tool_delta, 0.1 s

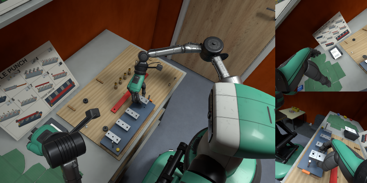R 92 870 541, 28 94 -20, -57 -1 -82, 25, tips 15 26 124, 25 65 126, 7 66 125, -10 43 56, -22 42 51. L -188 593 193, 0 100 0, 83 0 -56, 96, tips 15 12 123, 21 -106 124, 4 -106 125, -13 -107 122, -28 -104 102. Base. Camera 1813, 7 83 56, 100 -8 0

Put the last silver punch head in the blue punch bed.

R495500516500499500485t503521493i498488497m499490496r500500500l500500500 L500500500 B500500500
